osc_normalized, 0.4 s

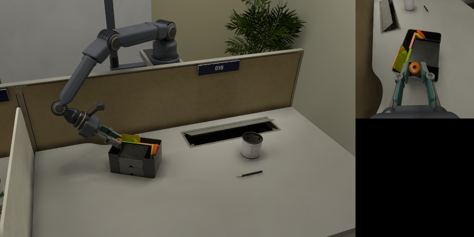R 469 -296 108, 20 77 -61, 97 -26 0, 26. Camera 1469 -409 812, -80 28 -53, 32 95 1

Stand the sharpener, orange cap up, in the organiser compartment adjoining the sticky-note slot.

[0.000, 0.000, 0.000, 0.000, 0.000, 0.000, 0.34]
